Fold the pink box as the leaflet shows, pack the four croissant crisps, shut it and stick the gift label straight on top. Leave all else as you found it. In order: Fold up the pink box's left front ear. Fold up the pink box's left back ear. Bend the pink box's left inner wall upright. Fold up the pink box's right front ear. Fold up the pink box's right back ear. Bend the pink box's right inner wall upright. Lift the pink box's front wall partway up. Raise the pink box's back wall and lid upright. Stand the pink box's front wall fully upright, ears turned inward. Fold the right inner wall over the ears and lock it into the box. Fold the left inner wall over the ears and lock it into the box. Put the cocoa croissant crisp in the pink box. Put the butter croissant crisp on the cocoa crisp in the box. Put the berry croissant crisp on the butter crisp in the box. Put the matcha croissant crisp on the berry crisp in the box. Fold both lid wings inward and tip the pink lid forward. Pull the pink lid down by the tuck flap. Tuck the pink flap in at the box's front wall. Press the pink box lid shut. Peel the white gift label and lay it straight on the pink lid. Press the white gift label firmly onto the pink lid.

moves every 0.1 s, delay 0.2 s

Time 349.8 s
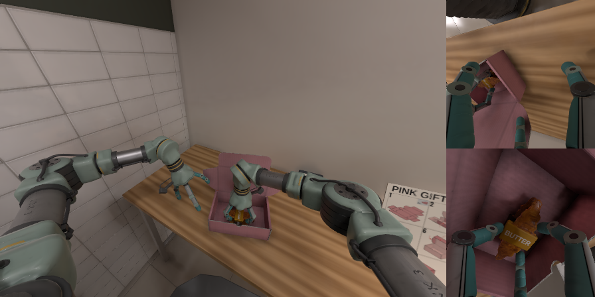C532 R513644344500600500483500401064t500459646i535519646m465519646e562568296 L466624355537593494408537516142t500582647i571459647m429459646e388565317

Rt500499500i500501500m499500500
Rt500498500i502502500m498501500
Rt500497500i503502500m497502500
Rt500496500i504502500m496502500
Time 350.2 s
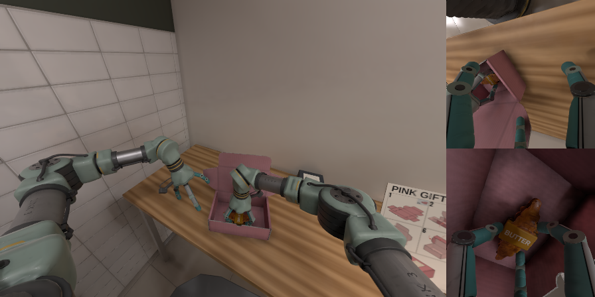C532 R513648344500600500483500401066t500458646i536519646m465519646e562570296 L466624355537593494408537516142t500582647i571459647m429459646e388565317

Rt500495500i504503500m495503500
Rt500497500i504503500m496503500
hold
hold
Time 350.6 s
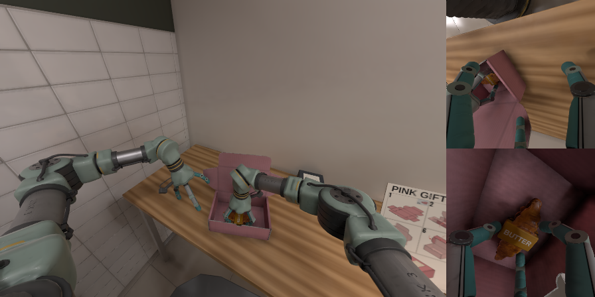C532 R513648344500600500483500401074t500454646i539522646m461521646e562571296 L466624355537593494409537516142t500582647i571459647m429459646e388565317

R501496498
R501484499
R501469498
R500459497
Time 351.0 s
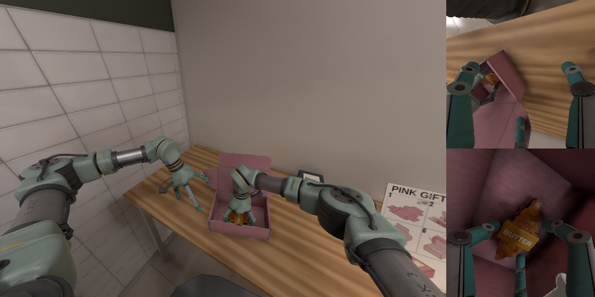C532 R513648344500600500483500401079t500453646i542524646m459523646e562570295 L466624355537593494409537516142t500582647i571459647m429459646e388565317

R500456495
R500456494
R503458493t500496500i503502500m496502500
R519470484499506500500t500493500i506504500m494504500
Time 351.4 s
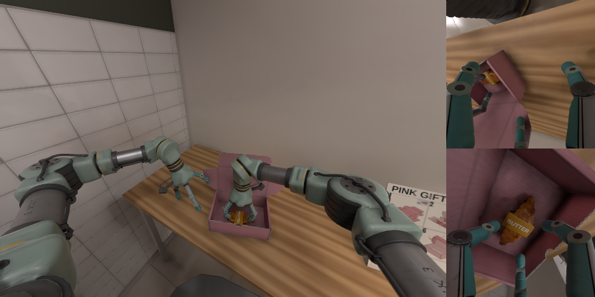C532 R513636344500600500483500401079t500453646i542524646m459523646e564563296 L466624355537593494409537516142t500582647i571459647m429459646e388565317

R538484473499512500500t500493500
R554495465499517500500
R559499462500518500500e564505477
R559500462500518500500e563506472
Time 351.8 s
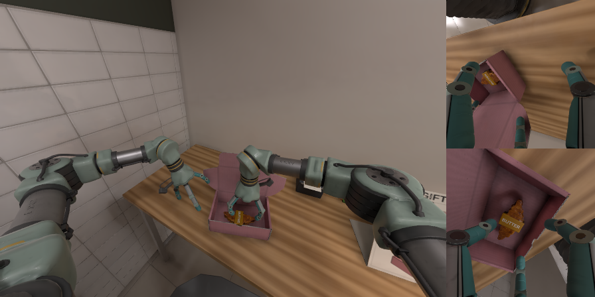C532 R521626338500600500475500403091t500446646i547527646m454527646e572555294 L467624355537593494409537516142t500582647i571459647m429459646e388565317

R558500462500519500500
R557500462500519500500
R554499464499518500500
R539499473499512500500
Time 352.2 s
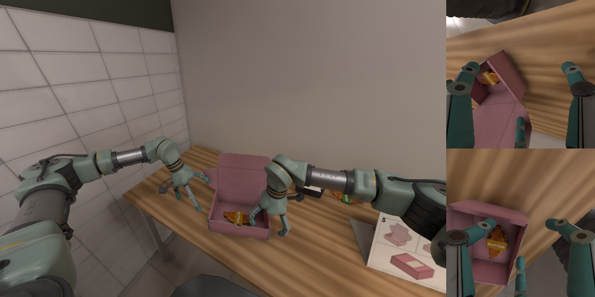C532 R537627327500600501458500409093t500445646i547527646m453527646e593556285 L466624355537593494409537516142t500582647i571459647m429459646e388565317

hold
R506499495500502500500
R501499499
hold
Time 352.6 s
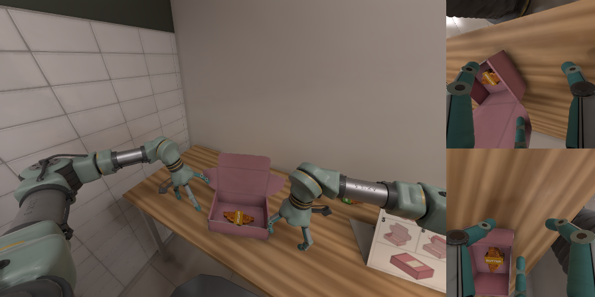C532 R551627318500600500443500418093t500445646i547527646m453527646e606557276 L466624356537593494408537516142t500582647i571459647m429459646e387565317

hold
hold
hold
R502499498 L501498498
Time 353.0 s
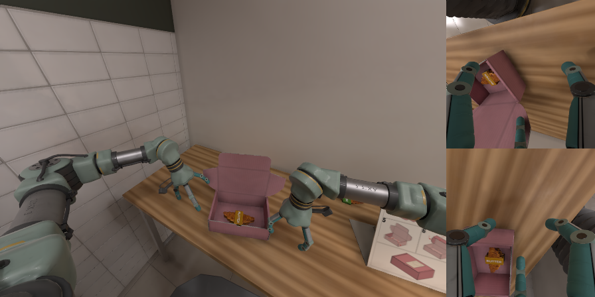C532 R552627318500600500443500418093t500445646i547527646m453527646e607557275 L466624356537593494409537516142t500582647i571459647m429459646e388565317

L501498498
hold
hold
R520499487500506500500
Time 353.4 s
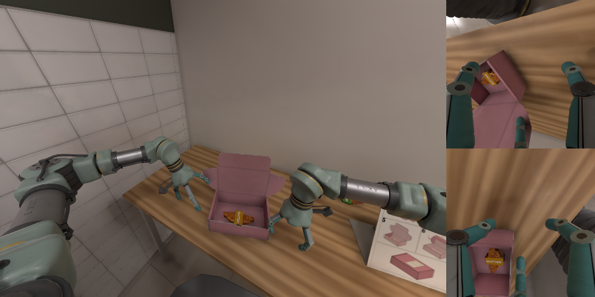C532 R552627318500600500443500418093t500445646i547527646m453527646e607557275 L466624355537593494408537516142t500582647i571459647m429459646e388565317

R539499475500512500500
R555499465500517500500
R559499461500518500500
R559499461500519500500
R558499461500519500500
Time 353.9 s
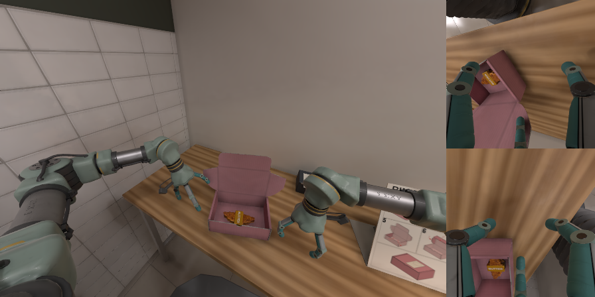C532 R562627312500600500435500424093t500445646i547527646m453527646e616557267 L466624355537593494409537516142t500582647i571459647m429459646e388565317

R557500462500519500500
R557500462499518500500 L500499499
R558500462499518500500
R558500462499518500500
